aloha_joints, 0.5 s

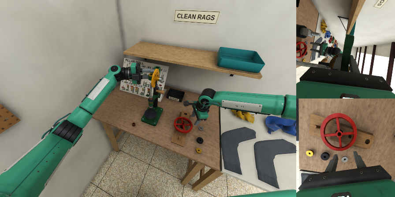R joints 88 59 -109 105 -101 66 -39, 565 -344 99, 9 1 -100, 100 -4 8, 51. L joints 59 11 -42 67 124 -64 21, 695 -86 367, -13 -99 1, 1 1 100, 24. Torso joints 675. Head -5 42. Camera 141 -9 693, 74 -6 -67, -9 -100 0
[1.023, 0.188, -0.736, 1.174, 2.167, -1.117, 0.364, 0.22, 1.530, 1.034, -1.907, 1.830, -1.760, 1.154, -0.680, 0.47, 0.675, -0.085, 0.734]

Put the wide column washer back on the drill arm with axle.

[1.013, 0.184, -0.732, 1.168, 2.172, -1.124, 0.351, 0.00, 1.471, 1.089, -1.931, 1.717, -1.702, 1.129, -1.104, 0.47, 0.675, -0.084, 0.734]
